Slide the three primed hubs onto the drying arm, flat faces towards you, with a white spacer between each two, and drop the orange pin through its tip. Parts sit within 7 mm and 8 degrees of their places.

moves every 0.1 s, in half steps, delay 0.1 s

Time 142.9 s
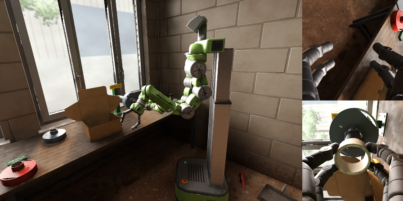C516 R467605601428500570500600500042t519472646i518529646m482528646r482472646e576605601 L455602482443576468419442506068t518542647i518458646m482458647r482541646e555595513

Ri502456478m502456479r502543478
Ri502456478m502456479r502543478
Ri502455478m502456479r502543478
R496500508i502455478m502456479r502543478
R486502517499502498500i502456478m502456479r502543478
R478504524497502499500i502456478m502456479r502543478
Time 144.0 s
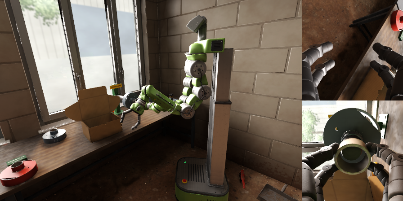C516 R461606608429501571500600499042t519472646i518529646m482528646r482472646e572604601 L455602482443576468419442506068t518542647i518458646m482458647r482541646e555595513

R480498523i502456478m502456479r502543478
R477500526i502456478m502456479r502543478
R472500532i502456478m502456479r502543478
R471500534i502456478m502457479r502543478
R473500534i502456478m502457479r502543478
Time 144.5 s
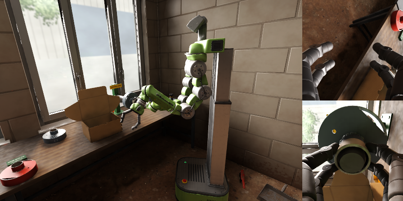C516 R453606615429501571500600499042t519472646i518529646m482528646r482472646e569603602 L455602482443576468419442506068t518542647i518458646m482458647r482541646e555595513

R474500531i502455478m502456479r502543478
R479500526i502455478m502456479r502543478
Ri502455478m502456479r502543478
Ri502455478m502456479r502543478
Ri502456478m502456479r502543478
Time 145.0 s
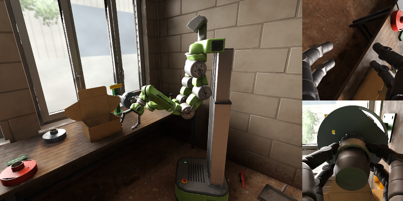C516 R448606620429500571500600499042t519472646i518529646m482528646r482472646e565602602 L455602482443576468419442506068t518542647i518458646m482458647r482541646e555595513

Ri502455478m502456479r502543478
Rt499518494i502473491m502474491r502526491
Rt500502500i500497500m500497500r500503500
Rt500499500i500501500m500501500r500499500
Rt500499500i500501500m500501500
R501500504t500499500i500501500m500501500r500499500
Rt500499500i500502500m500502500r500499500
Rt500494500i500507500m500507500r500493500
Rt499492500m500508500r500493500
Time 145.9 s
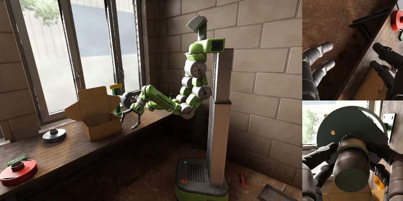C516 R448606620429501571500600499048t519468646i518532646m482531646r482468646e565602602 L455602482443576468419442506068t518542647i518458646m482458647r482541646e555595513

Rt499495500m500505500r500494500
Rr500498500
R509498495t500497500i500504500m500504500r500496500 L505500496
R522498483t500497501 L508502487504498499500
R536498468 L512506471507494496500
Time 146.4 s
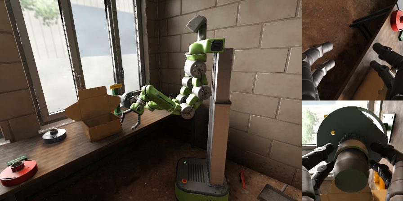C516 R448606620429501571500600499061t518461646i518538646m482538646r482462646e565603602 L455602482443576468419442506068t518542647i518458646m482458647r482541646e556595513

R550498453500502500500 L517510453510492493500
R562498445 L521516441513490490500
R567496446499500498500 L523516432517488488500
R566496475494500494500 L524518430517486488500
R558496532488502487500 L526518429515486489500
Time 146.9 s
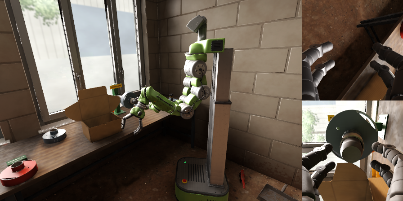C516 R462606608429502571501600499067t518458647i518541646m482541646r482458646e573605602 L460606469452583473415448494068t518542647i518458646m482458647r482541646e552593508

R552492578484504482500 L527518431515486487500
R547492596483504478500 L526516429515486487500
R542492600483504478500 L526518429515486487500
R539492599483504478500 L525520427513486488500
R541490598483504478500 L525520427512484486500
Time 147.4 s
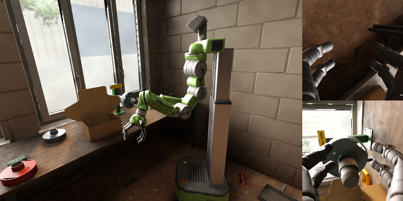C516 R475605625433524570518597484067t518458647i518541646m482541646r482458646e587606610 L467612449465592481411461475068t518542647i518458646m482458647r482541646e546590499

R541490598483504478500 L526518429512484486500
R541492598483504478500 L526518429512484486500
R541492598483504480500 L526518429512484486500
R541494598483504478500 L524518430510484486500
R541492598483504478500 L524518430510484486500
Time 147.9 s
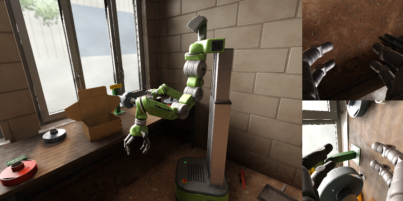C516 R486604651442548565536588468067t518458647i518541646m482541646r482458646e593606612 L473618430480597489412477459068t518542647i518458646m482458647r482541646e539583486

R539492599483504478500 L524518430510486484500
R540494601483504478500 L524518430508486485500
R539494597483504478500 L524516436507486487500
R538494589485504479500 L521512447507488489500
R531494574488504483500 L517508459503490491500
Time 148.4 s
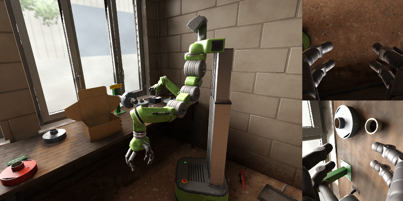C516 R496603677455569557552572454067t518458647i518541646m482541646r482458646e583604615 L480623411494600497416494445068t518542647i518458646m482458647r482541646e533574471

R523496554492502488500 L512506471502492493500
R515496533495502491500 L507504483501496496500
R507498515 L504500492
hold
hold
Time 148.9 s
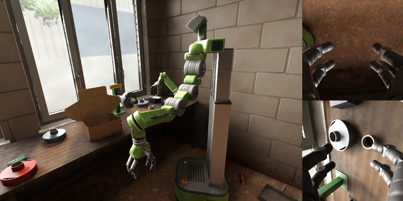C516 R502602689463577552558563448067t518458647i518541646m482541646r482458646e575601622 L482625404500600500420500441068t518542647i518458646m482458647r482541646e530568464

hold
hold
L503496503
R503500501
L503496503
hold
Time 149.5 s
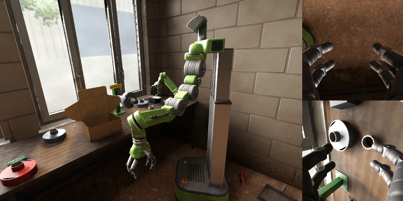C516 R502602689463577553558563448067t518458647i518541646m482541646r482458646e575601622 L482625404500600500419500441068t518542647i518458646m482458647r482541646e530569464

hold
hold
B500502498
B499506494
B498510490
B498515486
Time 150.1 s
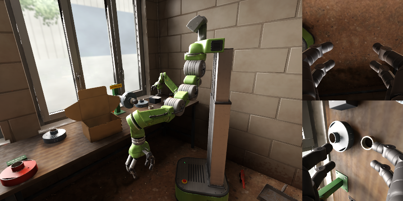C516 R503603689464577553557563447067t518458647i518541646m482541646r482458646e576601621 L480625404500600500419500442068t518542647i518458646m482458647r482541646e529569464

B497520481
B496524476
B496528473
B496532469
B496536465
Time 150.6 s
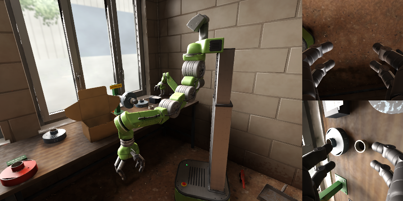C516 R513602684468577556552563443067t518458647i518541646m482541646r482458646e580601612 L467625402500600500414500449068t518542647i518458646m482458647r482541646e521569458

L500500500 B495539461
B494543458
B494546455
B494550451
B494553448
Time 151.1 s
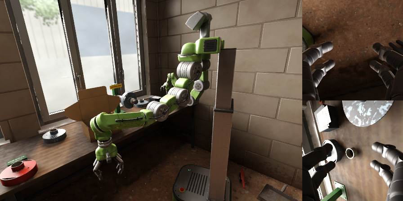C516 R529602675476577559544563436067t518458647i518541646m482541646r482458646e585601593 L444625402500600500408500461068t518542647i518458646m482458647r482541646e504569449

B494555446
B494557444
B493560442
B493561440
B493563438
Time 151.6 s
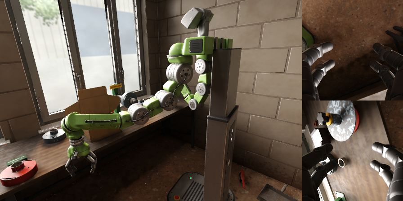C516 R551602655491577563529563428067t518458647i518541646m482541646r482458646e587601565 L407625408500600500402500483068t518542647i518458646m482458647r482541646e479569441

B493564437
B493565436
B494566435
B494567435
B493567435
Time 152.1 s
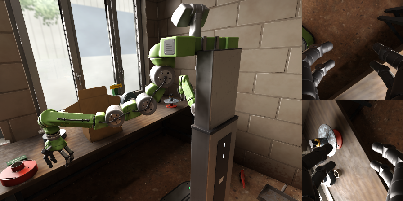C516 R570602629506577564511563423067t518458647i518541646m482541646r482458646e583601534 L371625423500600500400500507068t518542647i518458646m482458647r482541646e449569439

B493566435
B493565436
B493564437
B493563438
B493562440
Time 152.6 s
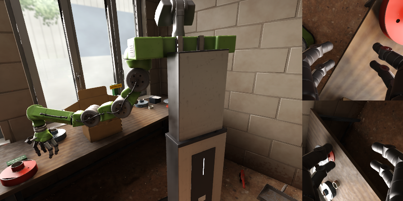C516 R580602602519577561494563423067t518458647i518541646m482541646r482458646e572601503 L342625445500600500404500528068t518542647i518458646m482458647r482541646e418569443

B493560442
B494557444
B494555446
B494553448
B494549451
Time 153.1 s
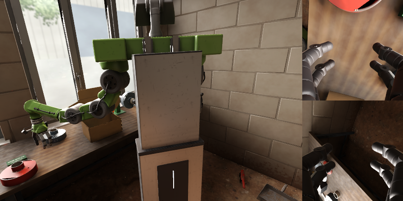C516 R585602572533577555476563426067t518458647i518541646m482541646r482458646e555601479 L316625474500600500413500550068t518542647i518458646m482458647r482541646e393569454

B494546454
B495543458
B495540461
B495536465
B495532469
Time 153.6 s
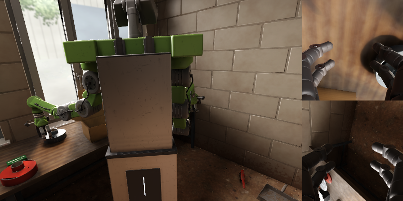C516 R584602552541577549465563431067t518458647i518541646m482541646r482458646e539601463 L304625496500600500422500562068t518542647i518458646m482458647r482541646e375569466

B496528473
B497523477
B497519481
B498515485
B499510490
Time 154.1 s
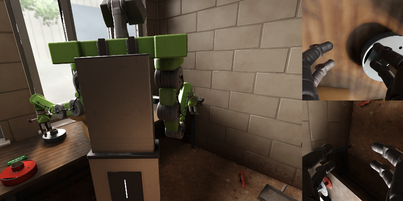C516 R582602539546577545458563435067t518458647i518541646m482541646r482458646e529601455 L297625511500600500428500570068t518542647i518458646m482458647r482541646e365569474

B499506494
hold
hold
hold
hold
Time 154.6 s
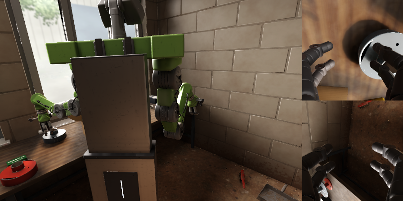C516 R582602536547577544457563435067t518458647i518541646m482541646r482458646e526601454 L297625514500600500430500571068t518542647i518458646m482458647r482541646e363569475

hold
hold
B499506494
B496518483
B493532470
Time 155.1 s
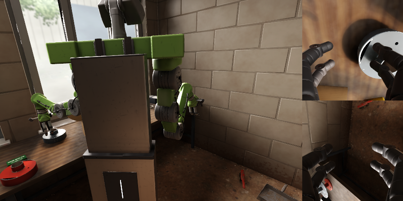C516 R582602536547577544457563436067t518458647i518541646m482541646r482458646e526601453 L297625514500600500430500571068t518542647i518458646m482458647r482541646e363569476

B492542462
B492547459
B492544461
B493535467
B495522479
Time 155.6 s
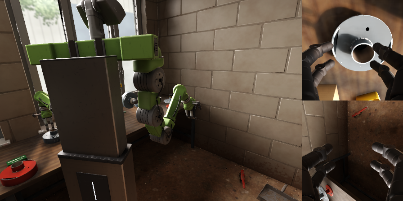C516 R574602518553577537449563442067t518458647i518541646m482541646r482458646e508601443 L288626534500600500440500580068t518542647i518458646m482458647r482541646e350569487

hold
hold
hold
hold
hold
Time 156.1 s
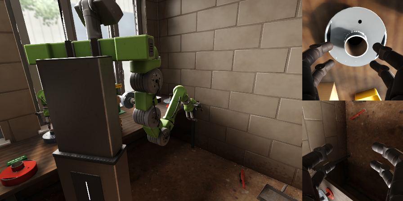C516 R574603513553577535446563444067t518458647i518541646m482541646r482458646e504601441 L289624540499600500443500582068t518542647i518458646m482458647r482541646e347569491

hold
hold
hold
hold
hold
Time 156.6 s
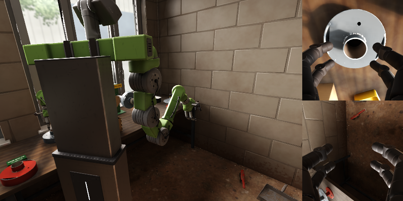C516 R572602513554577535447563444067t518458647i518541646m482541646r482458646e503601441 L288625540500600500443500582068t518542647i518458646m482458647r482541646e347569491

L501516504
L501536510
L503550510
L504552505t500497500i500503500m500503500r500497500
L502546499t500495500i500507500m500507500r500493500
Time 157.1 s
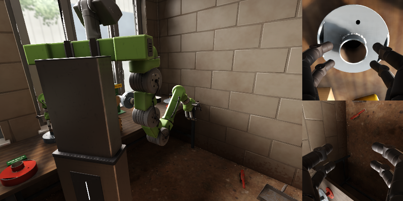C516 R572602513554577535447563444067t518458647i518541646m482541646r482458646e503601441 L288632542500600499443501582068t518542647i518458646m482458647r482541646e346570492

L501534497t500485498i500521497m500521497r500479497
L501518497t500497500i500505500m500505500r500495500
Lt500504501i500495501m500495501r500505501
Lt500507501i500490501m500489501r500510501
Lt500497500i500502500m500503500r500497500
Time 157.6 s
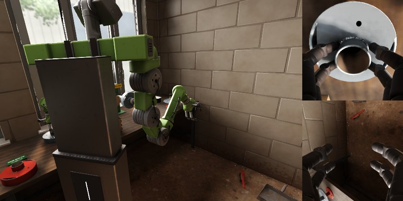C516 R573602513554577535447563444067t518458647i518541646m482541646r482458646e503601441 L288640542500600500443500582056t518537647i518465647m482465647r482535647e346572492

Lt500488500i500512500m500512500r500488500
Lt500488500i500512500
Lt500489500i500511500m500507500r500493500
Lt500488496i500518495m500517495r500484495
Lt500475490i500535485m500534485r500466485
Lt500466483i500547474m500546475r500455475
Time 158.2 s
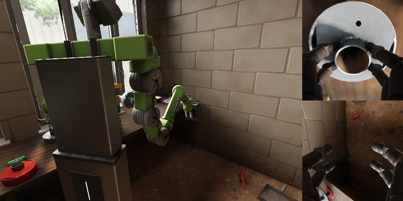C516 R572602513554577535447563444067t518458647i518541646m482541646r482458646e503601441 L288640542500600500443500582043t519529648i518470647m482472647r482528647e347572492

Li500546476m500544477r500457477
Lt499468485m500543477
Lt498469486i500544477
Lr500457477
hold
hold
L501494497
L501492496
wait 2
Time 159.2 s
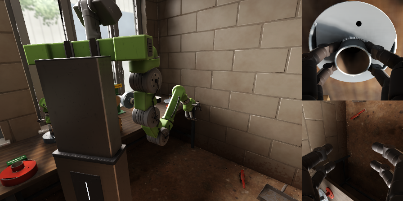C516 R572602513554577535447563444067t518458647i518541646m482541646r482458646e503601441 L288640542500600500443500582039t520527646i518472646m482474646r482526646e347572492

L501474497i501545476m501543477r501457477
L501454497
L498424501
L498402501
L502386499
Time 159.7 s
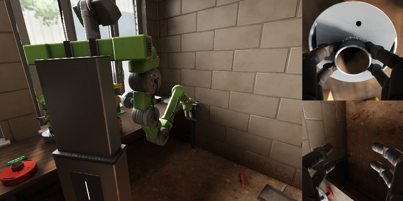C516 R572602513554577535447563444067t518458647i518541646m482541646r482458646e503601441 L288633542501600499443501582039t520527646i518472646m482474646r482526646e347571491

L502392499
L500414500
L499440498
L499464498
L500478500
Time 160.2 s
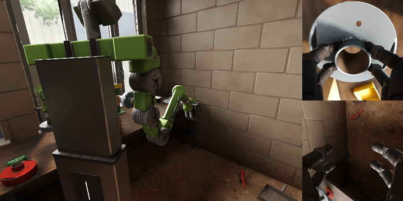C516 R572602513554577535447563444067t518458647i518541646m482541646r482458646e503601441 L288615542500600500443500582039t520527646i518472646m482474646r482526646e346565492

hold
hold
hold
B501496504
B504489511
B508480520
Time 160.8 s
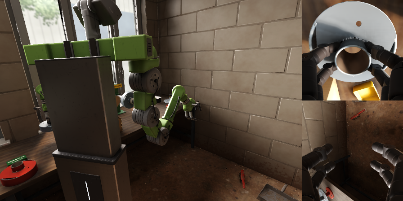C516 R572602513554577535447563444067t518458647i518541646m482541646r482458646e504601441 L288615542500600500443500582039t520527646i518472646m482474646r482526646e346564492

B511472528
L510482497501502502500 B513464535
B516457541
B519451547
B521447553
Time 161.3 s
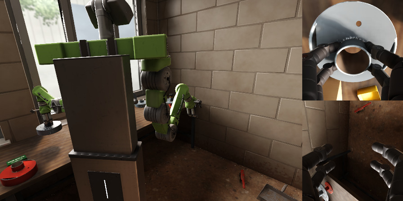C516 R578602530549577541453563438067t518458647i518541646m482541646r482458646e518601451 L292615526500600500435500576039t520527646i518472646m482474646r482526646e356564483

B523443558
B525439562
B527436564
B527434565
B527434565
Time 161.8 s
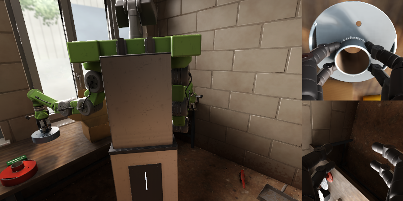C516 R583602564539577551468563429067t518458647i518541646m482541646r482458646e542601474 L305615498500600500420500560039t520527646i518472646m482474646r482526646e377564470

B527435565
B527437563
B525439560
B523443557
B521448552
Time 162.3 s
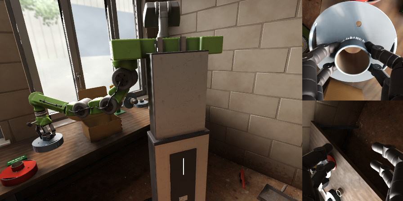C516 R581602602526577558486563424067t518458647i518541646m482541646r482458646e562601504 L327615472500600500408500539039t520527646i518472646m482474646r482526646e402564462

B518454547
B515459540
B513466533
B510474526
B507482519
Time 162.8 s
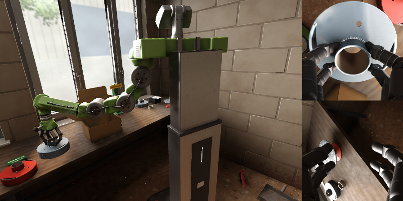C516 R574602628516577562498563422067t518458647i518541646m482541646r482458646e572601528 L345615457500600500403500523039t520527646i518472646m482474646r482526646e421564460

B504490510
hold
hold
hold
hold
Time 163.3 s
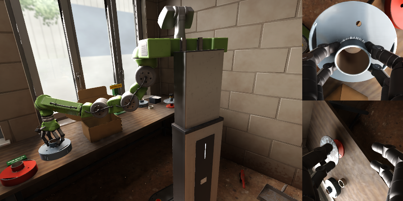C516 R572602633514577563501563422067t518458647i518541646m482541646r482458646e573601533 L349615455500600500402500520039t520527646i518472646m482474646r482526646e425564460

hold
hold
hold
hold
hold
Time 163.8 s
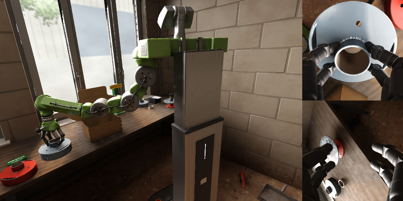C516 R572602633514577563501563422067t518458647i518541646m482541646r482458646e573601533 L349615455500600500402500520039t520527646i518472646m482474646r482526646e425564460

L515476514501500502500
L528466535502498506500
L542452560501496510500
L550444574501496510500
L556438585504496511500
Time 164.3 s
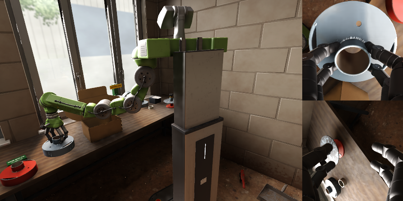C516 R572602633514577563501563422067t518458647i518541646m482541646r482458646e573601533 L353611461496600500402496518039t520527646i518472646m482474646r482526646e431567463

L558440585504496511500
L560444584504496513500
L562446583505496515500e556510531
Re500500500 L564450585505498517500e563506527
L567452586507500517500e564508524
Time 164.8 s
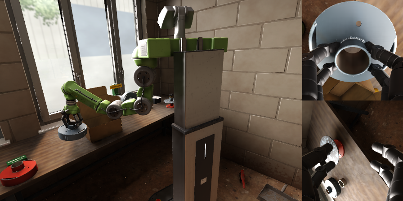C516 R572602633514577563501563422067t518458647i518541646m482541646r482458646e573601533 L367599484484599503402483514039t520526646i518472646m482474646r482526646e446572471

L569458586508502519500e563514520
L570460583508502520500e564520516
Re499500504 L574464582507504523500e563530514
Re499496503 L574466582508504525500e560536513
Re500496500 L576472581508506527500e561538506
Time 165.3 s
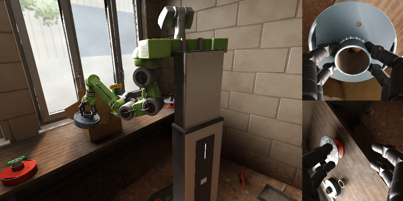C516 R572602633514577563501563422067t518458647i518541646m482541646r482458646e573602534 L384591507466593510408465514039t520526646i518472646m482474646r482526646e463577476

Re500496500 L577476581509506529500e561540502
L581478579510506531500
L581480578510508532500
L581484578510510532500
L580486576510510532500
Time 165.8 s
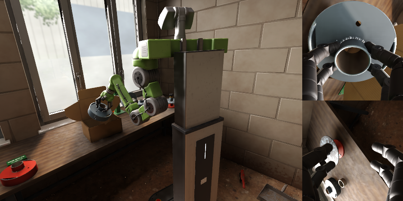C516 R572602633514577562501563422067t518458647i518541646m482541646r482458646e573601533 L403587530443580519421441515039t520526646i518472646m482474646r482525646e479588477

L582490575512510532500
L583494573512512532500e533520473
Re500496500 L583498573511514530500e526518475
L583502571511514530500
L583506571513516529500
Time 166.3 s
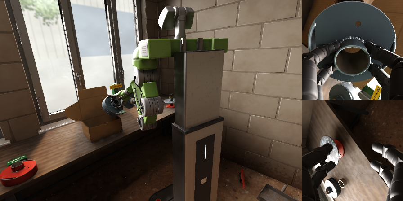C516 R572602633514577563501563422067t518458647i518541646m482541646r482458646e573601533 L424587551426560531442420515039t520526646i518471646m482473646r482525646e489595471

L582510569513518527500
L582516567513518527500
L580520563513520527500
L582526560515522527500
L581528559515522529500
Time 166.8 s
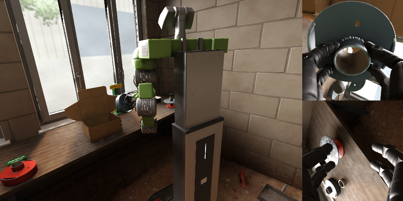C516 R572603633514577562501563422067t518458647i518541646m482541646r482458646e573600533 L446592570421537549465407513039t520525645i518471646m482473646r482524646e491600469

L581532559515520529500
L579532559515520529500
L574530555515518527500
L564524549512514526500
L547516538511510522500
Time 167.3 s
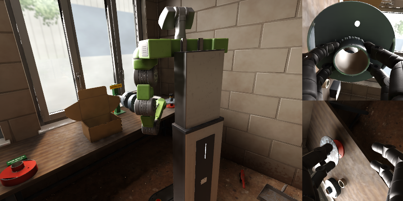C516 R573603633514577562501563422067t518458647i518541646m482541646r482458646e573601533 L468602587426512566489401505039t520525645i518470646m482472646r482524646e493603472

L531508524509506516500
L513498508505504509500
hold
L496490495503500503500
hold
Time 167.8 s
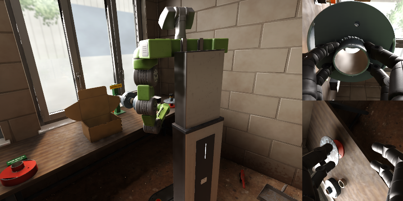C516 R573603633514577562501563422067t518458647i518541646m482541646r482458646e573601533 L476606594429502571499400501039t520525645i518470646m482472646r482524646e495604476

hold
L486490509503498503500
L474490518506498505500
L469490522
L473492521504500505500
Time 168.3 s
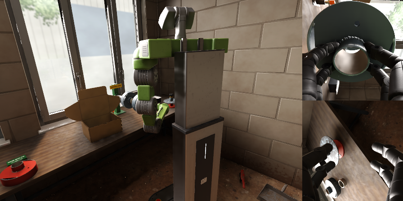C516 R573603633514577562501563422067t518458647i518541646m482541646r482458646e573601533 L473605595429501570499400500039t520525645i518470646m482472646r482524646e495603478

L474490518
L476490518
L476488518
L475490520
L471490528
